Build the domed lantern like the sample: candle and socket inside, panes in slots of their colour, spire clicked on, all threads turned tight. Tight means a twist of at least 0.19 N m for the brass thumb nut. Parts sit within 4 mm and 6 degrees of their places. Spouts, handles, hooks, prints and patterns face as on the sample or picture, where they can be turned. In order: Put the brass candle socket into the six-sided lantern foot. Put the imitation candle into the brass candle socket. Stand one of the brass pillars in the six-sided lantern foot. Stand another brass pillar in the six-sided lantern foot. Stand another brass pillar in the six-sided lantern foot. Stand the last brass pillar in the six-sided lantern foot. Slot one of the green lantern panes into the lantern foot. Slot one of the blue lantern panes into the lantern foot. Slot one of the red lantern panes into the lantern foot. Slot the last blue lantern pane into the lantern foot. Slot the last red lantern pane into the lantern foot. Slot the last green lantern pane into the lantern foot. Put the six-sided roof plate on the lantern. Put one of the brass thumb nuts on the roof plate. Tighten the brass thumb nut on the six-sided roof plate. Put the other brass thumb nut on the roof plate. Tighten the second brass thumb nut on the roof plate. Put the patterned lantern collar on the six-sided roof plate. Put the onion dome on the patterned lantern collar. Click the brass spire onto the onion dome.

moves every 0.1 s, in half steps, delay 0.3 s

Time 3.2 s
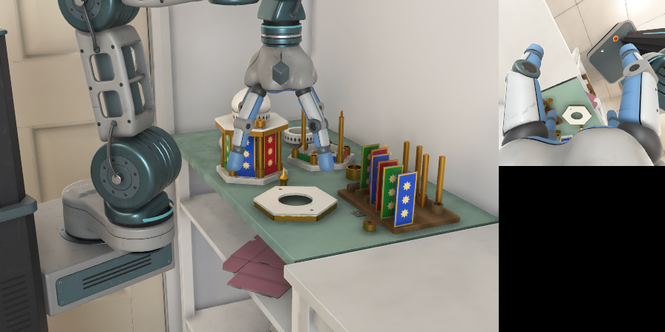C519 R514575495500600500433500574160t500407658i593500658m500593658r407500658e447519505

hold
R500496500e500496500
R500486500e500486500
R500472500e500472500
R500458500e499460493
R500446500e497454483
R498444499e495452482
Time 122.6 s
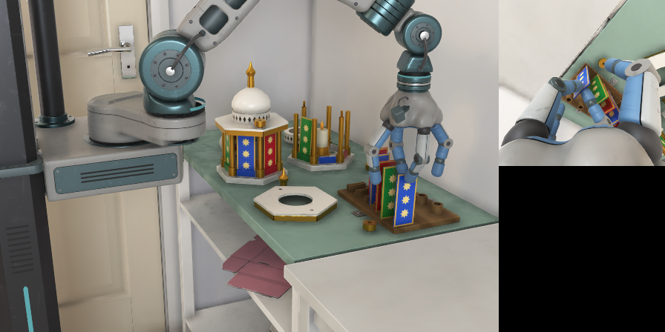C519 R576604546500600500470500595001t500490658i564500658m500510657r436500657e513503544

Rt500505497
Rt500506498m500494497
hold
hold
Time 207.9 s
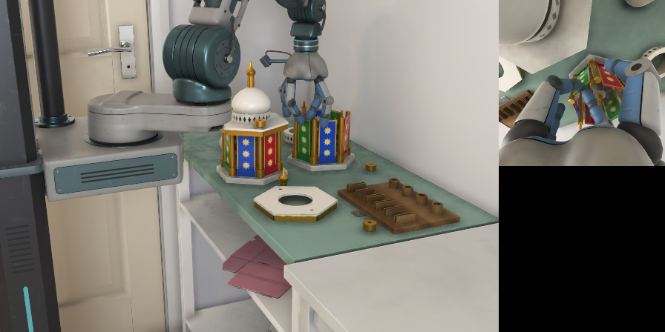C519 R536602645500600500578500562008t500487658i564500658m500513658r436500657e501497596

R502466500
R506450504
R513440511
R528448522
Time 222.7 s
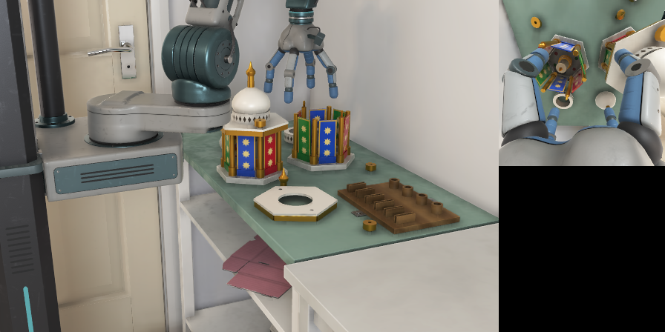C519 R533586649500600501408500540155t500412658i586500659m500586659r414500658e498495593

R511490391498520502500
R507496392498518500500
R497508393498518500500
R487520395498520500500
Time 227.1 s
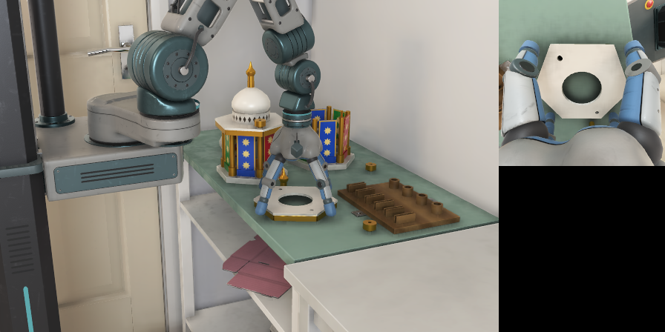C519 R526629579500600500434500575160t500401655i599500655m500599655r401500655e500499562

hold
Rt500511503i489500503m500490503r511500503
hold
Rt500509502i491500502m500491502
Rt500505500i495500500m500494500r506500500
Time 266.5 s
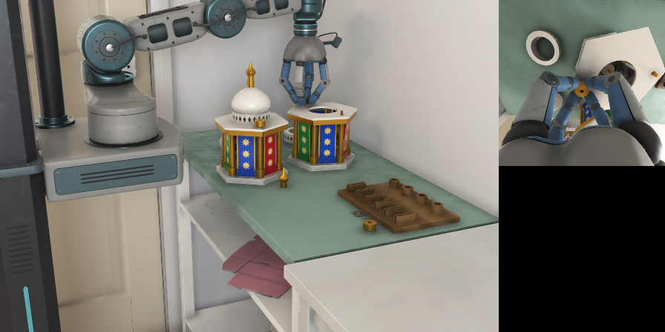C519 R537596668500600500463500407021t500480657i520500657m500520657r480500658e486540632

R500498500500608498500
R500498500500608500500
R500498500498606500500
R498498500498606500500
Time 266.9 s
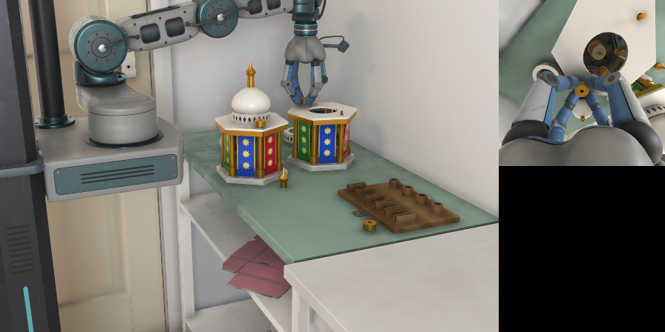C519 R537596668500600500408500460020t500480657i520500657m500520657r480500658e481539632

R498498500498608498500
R498498500500608498500
R500498500500608500500
R500498500500606500500
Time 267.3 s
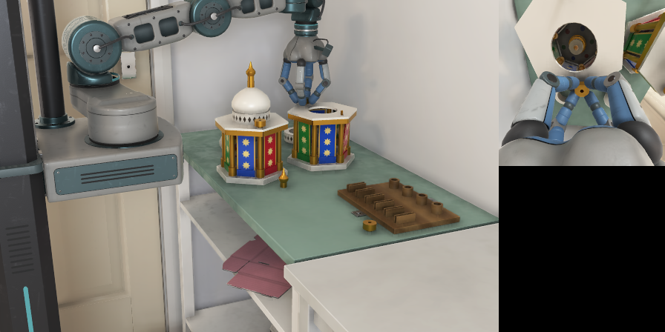C519 R537596668499600500407499538020t500480657i520500657m500520657r480500658e477539632

R500498500498606500500
R498498500498608500500
R498498500498608500500
R498498500500606500500e498442500
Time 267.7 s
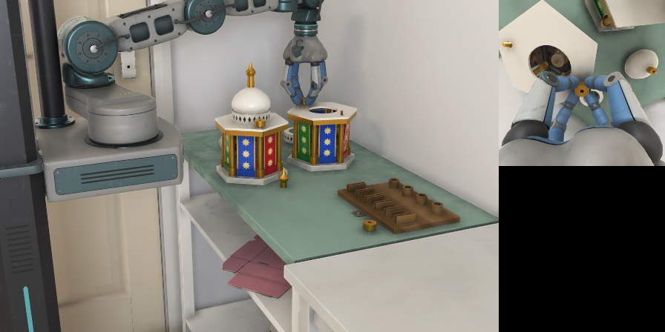C519 R537596668500600501462499593020t500480657i520500657m500520657r480500658e474538634

R500498500500606500500
R498498500500608500500
R498498500500608500500
R500498500500608500500e500504498
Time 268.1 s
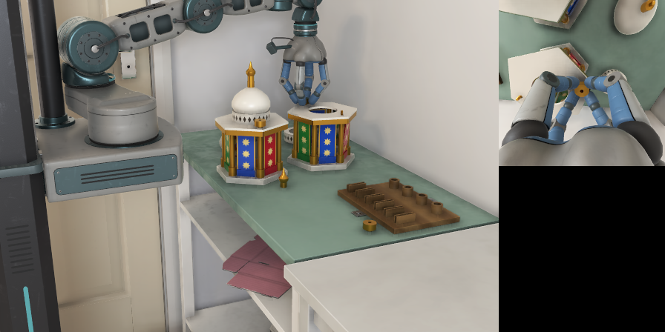C519 R537596668500600499540500592020t500480657i520500657m500520656r480500658e472534636

R500498500500608500500
R500498500500608500500
R500498500500608500500
R500498500500608500500
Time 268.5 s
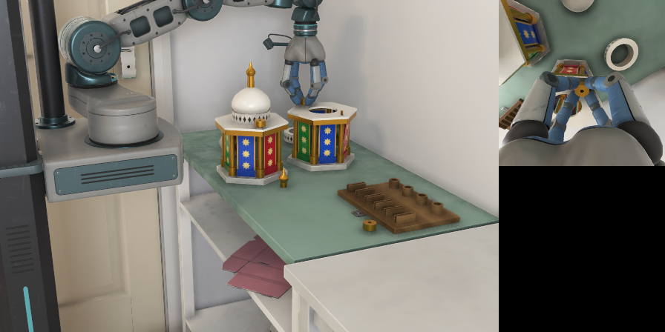C519 R537596668500600500593500536020t500480657i520500657m500520657r480500658e472531636

R498498500500608500500e498502496
R498498500500596498500
R500498500500576500500
R500498500500560500500
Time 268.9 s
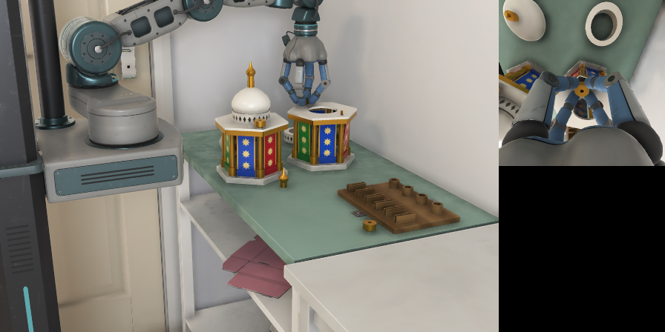C519 R537596668500600499591500458020t500480657i520500657m500520657r480500658e473531636

R500498500500552500500
R498498500500552498500
R498498500500552500500
R498498500500540500500
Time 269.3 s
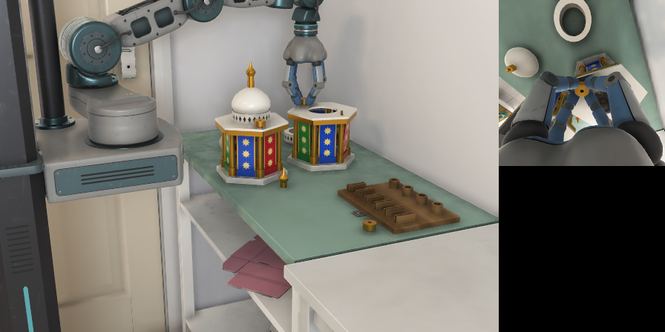C519 R537596668500600499552500415020t500480657i520500657m500520657r480500658e473531636

R500498500500520500500i473499483m500475485r527499484
Ri473499483r527499484
Ri473499483r527499484
Rt500517492i473499484r528499485
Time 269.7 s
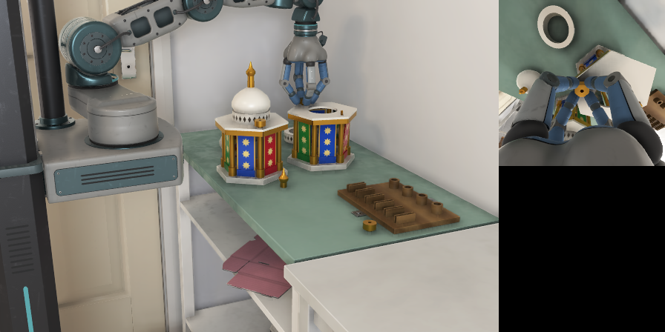C519 R537596668500600500519500402020t500480657i520500657m500520657r480500658e472531636

Ri473499484r528499485
Rt500513494i479499489m500481490r521499489
Rt500504498i493500497m500493497r507500497
Rt500499500i501500500m500501500r499500500
Rt500497500i503500500m500503500r497500500
Rt500495499i505500499m500505499r495500499
Rt500494500i505500499m500506500r493500499
Rt500496500m500504500r495500499
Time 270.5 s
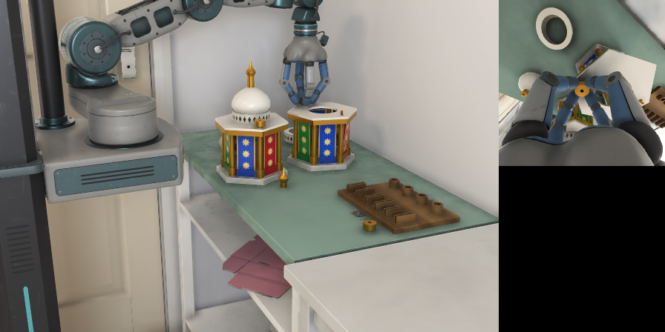C519 R537596668500600500517500401023t500479657i521500658m500521657r479500658e473531636

Rm500502501
R500500498500498500500
R500500498500480500500r501500500
R500500500500456500500
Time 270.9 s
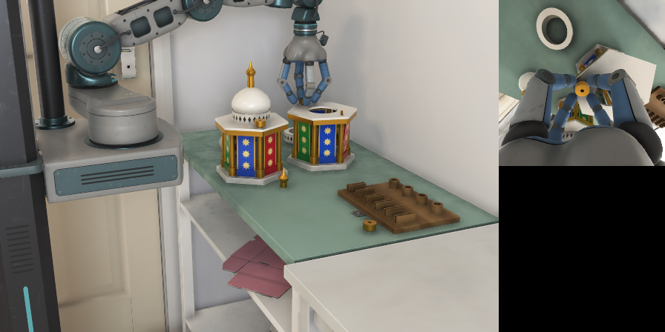C519 R537596668500600500517500401034t500473657i526500657m500527657r473500657e472531636

R500500500502426500500
R500500500502404500500
R500498498500394500500e502512500
R500500500500392500500
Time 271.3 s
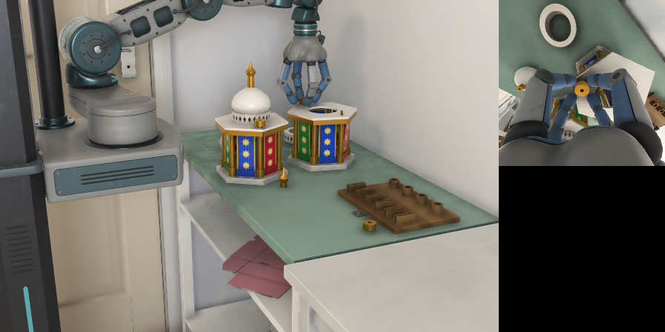C519 R537596668500600500532500405035t500473657i527500657m500527657r473500657e472530636

R500500500500390500500
R500500500500390500500e500506500
R498500500500392500500
R498500500500392500500
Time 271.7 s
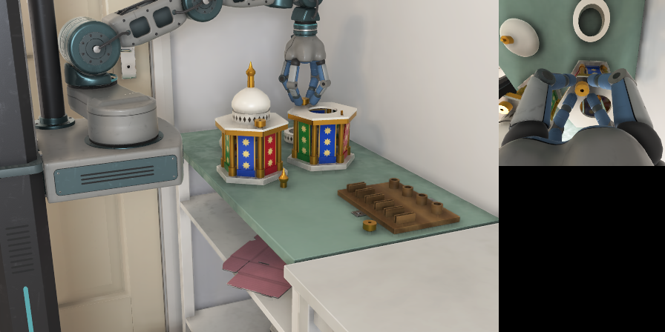C519 R537596668500600500588500452035t500473657i527500657m500527657r473500657e472531635

R502500500500392500500
R502500500500392500500
R500500500500392500500
R500498500500392500500
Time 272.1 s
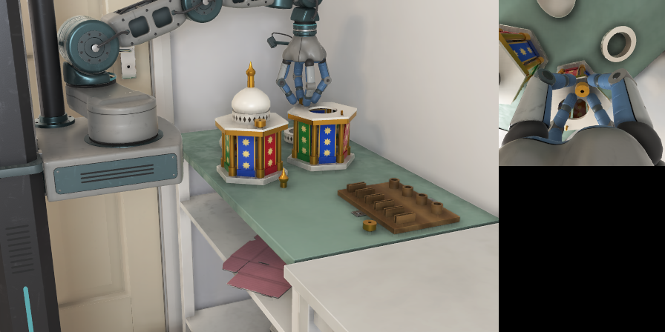C519 R537596668500600500595500530035t500473657i527500657m500527657r473500657e472531635

R500498500500392500500
R500500500500392500500
R498500500500392500500
R500500500500392500500
